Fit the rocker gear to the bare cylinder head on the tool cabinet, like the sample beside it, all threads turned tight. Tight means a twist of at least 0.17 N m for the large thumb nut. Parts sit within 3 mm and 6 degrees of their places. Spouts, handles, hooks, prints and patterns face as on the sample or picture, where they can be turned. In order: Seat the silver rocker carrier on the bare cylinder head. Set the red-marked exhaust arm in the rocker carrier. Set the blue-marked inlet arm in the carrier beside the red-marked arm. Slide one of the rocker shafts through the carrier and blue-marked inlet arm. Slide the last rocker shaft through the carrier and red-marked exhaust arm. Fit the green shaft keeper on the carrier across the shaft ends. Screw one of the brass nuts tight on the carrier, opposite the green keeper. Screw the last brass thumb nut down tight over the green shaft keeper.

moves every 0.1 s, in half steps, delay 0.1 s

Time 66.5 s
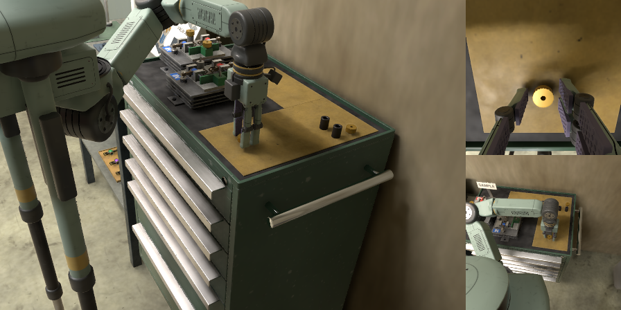C535 R515631463500600500552500414039e460582534

R500500500
hold
R500500500500500502473
hold
R500500500500500500500
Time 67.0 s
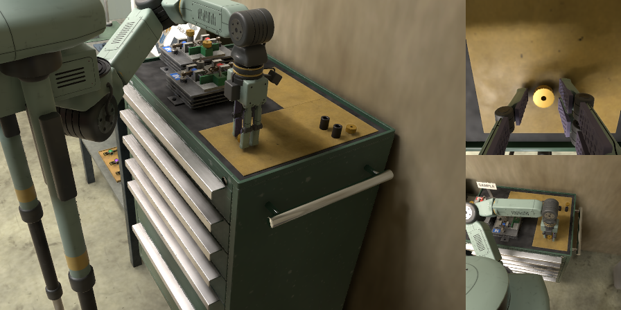C535 R515631463500600500552500414035e460582534

hold
hold
hold
hold
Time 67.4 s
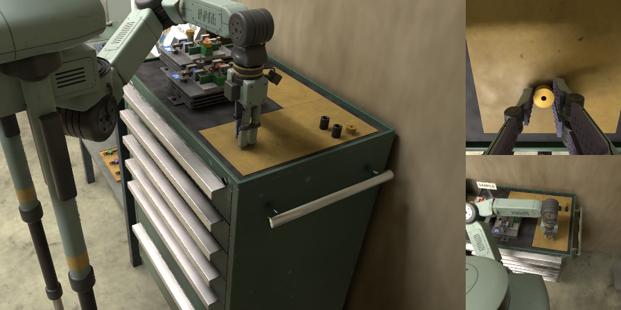C535 R515631463500600500552500414024e460582534

hold
R500498500
R500488500
R500476502500496500500
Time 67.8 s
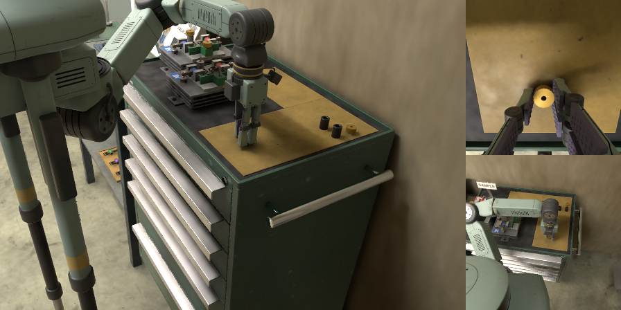C535 R515631463500600500552500414023e460582534

R495460516500482500500
R487446533500466500500
R478448553500450500500
R471456569500438500500e424486513
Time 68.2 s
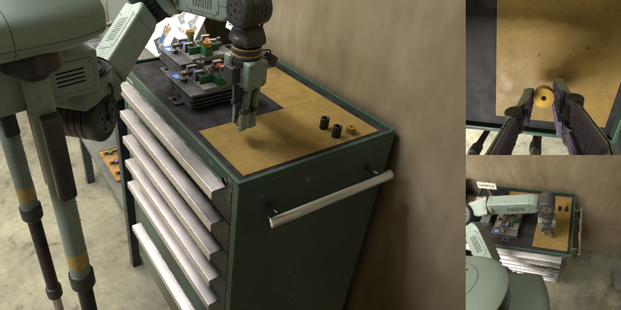C535 R512620470500600500571500429023e450576534

R469466575500434500500e435512523
R471472573500434502500e439510516
R473478571500434502500e430492505
R473480569502434502500e426480495
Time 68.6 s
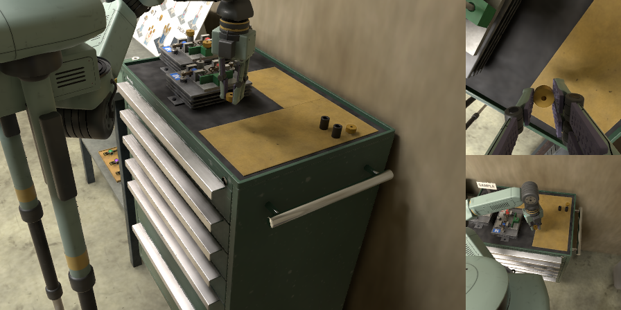C535 R506614485500600499594500467023e439577538

R473482565502434500500e430480491
R475484565500432500500
R475482567500432500500
R473482567500434500500e448498492
